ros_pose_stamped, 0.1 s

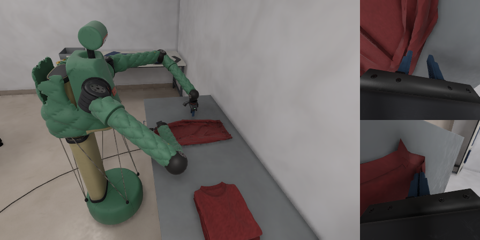R 467 83 830, 0 78 -62, -29 59 75, 2. L 774 163 900, 7 12 -99, 0 99 12, 36. Base. Camera 317 -1151 1814, 21 79 -58, 98 -21 5
right_pose: {position: {x: 0.4669, y: 0.0829, z: 0.8299}, orientation: {x: -0.134, y: 0.890, z: 0.431, w: 0.065}}
right_gripper: {position: 0.0018}
left_pose: {position: {x: 0.7741, y: 0.1627, z: 0.8997}, orientation: {x: 0.002, y: 0.998, z: 0.058, w: 0.035}}
left_gripper: {position: 0.0364}
base: {forward: 0.0000, left: 0.0000, turn_left: 0.000}

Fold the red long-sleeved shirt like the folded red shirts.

right_pose: {position: {x: 0.4671, y: 0.0829, z: 0.8314}, orientation: {x: -0.134, y: 0.890, z: 0.432, w: 0.065}}
right_gripper: {position: 0.0000}
left_pose: {position: {x: 0.7285, y: 0.1749, z: 0.8968}, orientation: {x: -0.001, y: 1.000, z: 0.023, w: 0.014}}
